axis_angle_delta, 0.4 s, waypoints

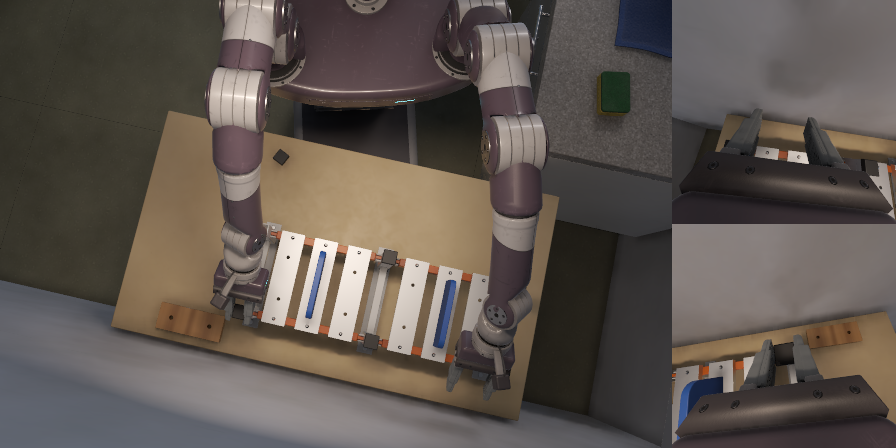R 562 -277 213, 62 -17 -76, -26 -97 0, 28. L 714 160 270, 67 -18 -72, -26 -97 0, 59. Base. Camera 560 -82 1522, -13 0 -99, 4 100 0

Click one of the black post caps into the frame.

right position: 0.0 0.0 -0.7; rotation: -0.78 -0.62 0.09 0.1; gripper: 1.8
left position: 0.0 0.0 0.0; rotation: -0.95 0.32 0.00 0.1
base: 0.0 0.0 0.0
